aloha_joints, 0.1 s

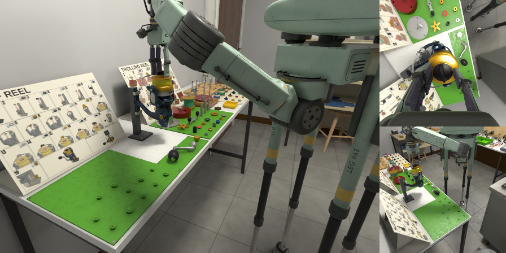R joints 5 120 69 89 59 108 -119, 469 -393 289, 0 0 -100, -24 97 0, 48. Torso joints 600. Base. Camera 791 367 431, -46 -79 -41, -87 50 1
[0.092, 2.092, 1.211, 1.558, 1.025, 1.890, -2.075, 0.40, 0.600, 0.000, 0.000, 0.000]

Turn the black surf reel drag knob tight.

[0.095, 2.084, 1.204, 1.558, 1.032, 1.897, -2.027, 0.36, 0.600, 0.000, 0.000, 0.000]
